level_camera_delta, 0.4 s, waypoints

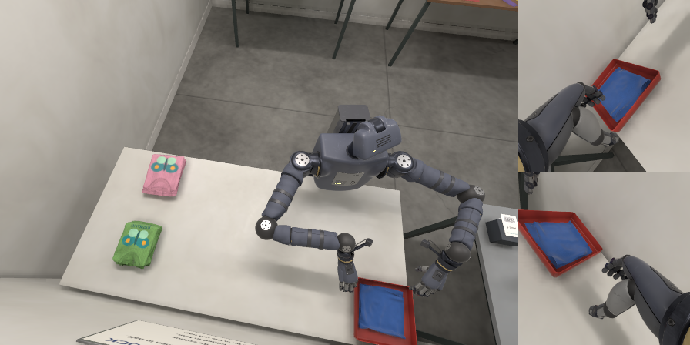R 383 1130 25, 2 100 -8, 24 -8 -97, 74, tips 15 2 125, 21 91 125, 4 92 125, -13 92 122, -28 93 108. L 689 1130 9, -3 100 -6, 52 7 85, 74, tips 15 -2 125, 21 -91 125, 4 -91 125, -13 -92 122, -27 -92 108. Base. Camera 1298, 0 91 42, 100 -1 0

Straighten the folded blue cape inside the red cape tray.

R455493522499505500513t500493500i500507500m500507500r500507500l500506497 L505492527499494501513t500507500i500493500m500493500r500493499l499493497 B500500500
